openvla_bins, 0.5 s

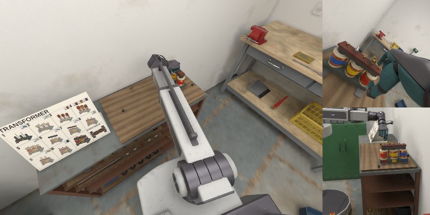R 92 -257 980, 25 41 88, 80 -60 6, 33, tips 16 11 113, 15 82 112, 7 36 87, -8 31 78, -18 32 70. Base. Camera 837, 0 -57 -82

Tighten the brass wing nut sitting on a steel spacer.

136 118 128 113 84 72 19 130 140 125 129 118 127 128 128 128 128 128 128 128 128 128 128 128 128
